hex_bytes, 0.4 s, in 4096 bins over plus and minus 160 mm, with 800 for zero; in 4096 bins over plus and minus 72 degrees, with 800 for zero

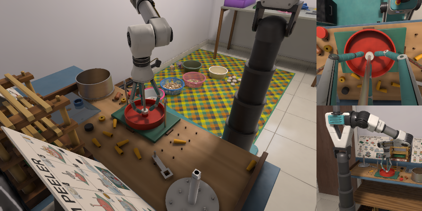R -64 493 639, -1 100 7, 29 7 -96, 37, tips 0 -25 199, 21 12 199, -22 13 199. Base. Camera 567, -1 60 80, 100 2 0

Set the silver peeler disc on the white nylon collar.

8077E3689800800800C9B800800800800800800800800800800800800
